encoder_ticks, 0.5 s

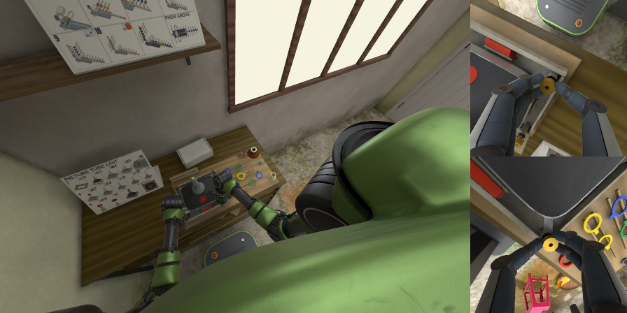R joints -20 -7 90 21 -98 56, 377 -99 882, 19 -14 -97, 79 -56 24, 14, tips 0 -16 145, 12 14 146, -12 16 146. L joints -16 -9 92 -21 -99 -55, 375 150 883, 7 -22 -97, -33 91 -23, 15, tips 0 17 145, 12 -16 147, -12 -14 146. Torso joints 829. Base. Camera 95 -28 1820, 47 -23 -85, -43 -90 0
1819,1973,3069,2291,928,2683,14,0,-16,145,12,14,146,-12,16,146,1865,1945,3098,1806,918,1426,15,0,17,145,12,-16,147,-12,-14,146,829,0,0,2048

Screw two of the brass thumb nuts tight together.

1823,1944,3097,2322,1249,3359,0,0,-7,142,12,9,144,-12,10,145,1855,1913,3125,1767,1246,753,0,0,8,142,12,-10,145,-12,-10,145,829,0,0,2048
